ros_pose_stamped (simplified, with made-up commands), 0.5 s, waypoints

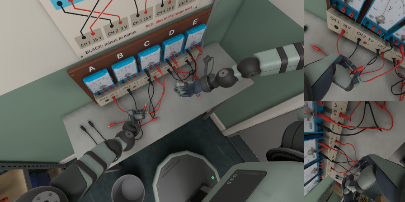R 453 -173 174, 64 77 -5, 1 -7 -100, 11, tips 14 23 90, 14 57 91, 5 36 62, -8 34 55. L 479 -34 100, -6 -92 -39, -75 -22 63, 2, tips 15 -28 90, 16 -46 92, 5 -38 53, -9 -36 47. Base. Camera 290 88 762, 29 -24 -93, -66 -75 -1
right_pose: {position: {x: 0.4527, y: -0.1728, z: 0.1740}, orientation: {x: -0.686, y: 0.227, z: -0.250, w: 0.644}}
right_gripper: {position: 0.0114}
right_thumb: {thumb_x: 0.0138, thumb_y: 0.0225, thumb_z: 0.0901}
right_index: {index_x: 0.0143, index_y: 0.0567, index_z: 0.0914}
right_middle: {middle_x: 0.0051, middle_y: 0.0365, middle_z: 0.0623}
right_ring: {ring_x: -0.0082, ring_y: 0.0338, ring_z: 0.0553}
left_pose: {position: {x: 0.4795, y: -0.0338, z: 0.0998}, orientation: {x: 0.755, y: -0.356, z: 0.204, w: 0.512}}
left_gripper: {position: 0.0019}
left_thumb: {thumb_x: 0.0147, thumb_y: -0.0275, thumb_z: 0.0905}
left_index: {index_x: 0.0155, index_y: -0.0463, index_z: 0.0915}
left_middle: {middle_x: 0.0054, middle_y: -0.0376, middle_z: 0.0529}
left_ring: {ring_x: -0.0086, ring_y: -0.0361, ring_z: 0.0469}
base: {forward: 0.0000, left: 0.0000, turn_left: 0.000}

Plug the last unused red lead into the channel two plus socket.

right_pose: {position: {x: 0.4526, y: -0.1730, z: 0.1740}, orientation: {x: -0.686, y: 0.227, z: -0.250, w: 0.644}}
right_thumb: {thumb_x: 0.0132, thumb_y: 0.0223, thumb_z: 0.0900}
right_index: {index_x: 0.0142, index_y: 0.0560, index_z: 0.0914}
right_middle: {middle_x: 0.0051, middle_y: 0.0366, middle_z: 0.0624}
right_ring: {ring_x: -0.0082, ring_y: 0.0338, ring_z: 0.0552}
left_pose: {position: {x: 0.5216, y: -0.0483, z: 0.0963}, orientation: {x: 0.775, y: -0.091, z: 0.191, w: 0.595}}
left_gripper: {position: 0.0002}
left_thumb: {thumb_x: 0.0167, thumb_y: -0.0375, thumb_z: 0.0855}
left_index: {index_x: 0.0166, index_y: -0.0383, index_z: 0.0865}
left_middle: {middle_x: 0.0054, middle_y: -0.0377, middle_z: 0.0528}
left_ring: {ring_x: -0.0086, ring_y: -0.0356, ring_z: 0.0475}
base: {forward: 0.0001, left: 0.0001, turn_left: 0.000}
